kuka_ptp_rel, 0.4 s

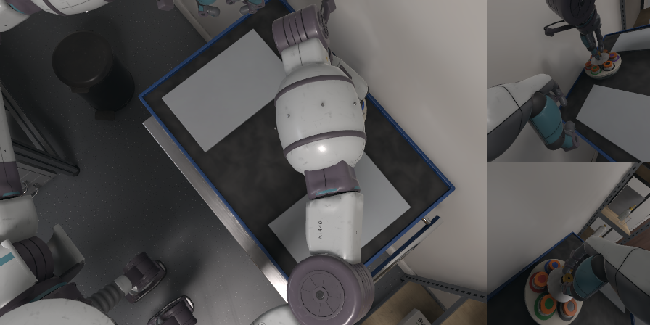R joints 145 0 -107 64 90 -111 132, 840 77 107, 1 0 -100, 24 -97 0, 18, tips 20 38 153, 34 76 155, 8 77 154. L joints 145 66 -95 94 104 -67 -7, 773 376 155, 0 0 -100, -82 58 0, 25, tips 24 -27 133, 25 -90 135, 9 -54 93. Torso joints 337. Base. Camera 486 -25 1042, 10 13 -99, 77 -63 0

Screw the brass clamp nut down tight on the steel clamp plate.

R: PTP_REL {A1 2.01, A2 6.57, A3 0.53, A4 12.58, A5 -7.05, A6 12.13, A7 -16.79}
R: GRIP(28.4)
R: SET_thumb({thumb_x 0.1, thumb_y -6.2, thumb_z 0.1})
R: SET_index({index_x -0.3, index_y 7.5, index_z 0.3})
R: SET_middle({middle_x 0.0, middle_y 5.8, middle_z 0.2})
L: PTP_REL {A1 0.05, A2 -0.02, A3 0.00, A4 0.09, A5 -0.06, A6 -0.03, A7 0.11}
L: GRIP(24.9)
